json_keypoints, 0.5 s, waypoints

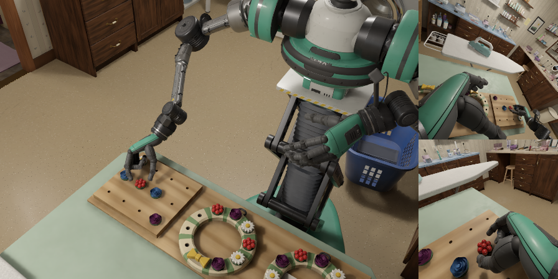R 535 -352 57, 57 38 -73, 56 -83 0, 27, tips 15 17 124, 15 76 125, 7 43 75, -10 40 66, -22 39 60. L 432 76 375, -2 -90 -44, -99 -3 12, 96, tips 15 12 123, 21 -106 124, 4 -106 125, -13 -107 122, -28 -104 102. Camera 1141 282 1021, -61 -39 -69, -54 84 1
{"right": {"points": [467.1, -397.1, 144.8, 522.2, -332.1, 57.0, 548.5, -371.4, 57.2], "thumb": [15.2, 17.2, 124.5], "index": [15.0, 75.9, 125.3], "middle": [6.6, 43.1, 74.5], "ring": [-10.0, 40.2, 66.0], "little": [-21.5, 39.3, 59.5]}, "left": {"points": [434.2, 183.7, 427.0, 374.0, 73.8, 381.7, 489.1, 77.8, 367.5], "thumb": [15.0, 12.0, 123.1], "index": [21.1, -105.6, 124.2], "middle": [4.0, -106.2, 125.3], "ring": [-12.6, -106.9, 121.5], "little": [-28.1, -104.4, 102.2]}}

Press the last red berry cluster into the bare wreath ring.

{"right": {"points": [472.0, -394.4, 130.4, 530.4, -333.8, 43.0, 550.7, -364.2, 43.1], "thumb": [15.3, 24.4, 124.5], "index": [15.1, 66.7, 125.3], "middle": [6.6, 43.1, 74.6], "ring": [-10.1, 40.2, 66.2], "little": [-21.2, 39.3, 59.3]}, "left": {"points": [434.5, 183.2, 427.2, 374.5, 73.2, 381.8, 489.6, 77.3, 367.9]}}
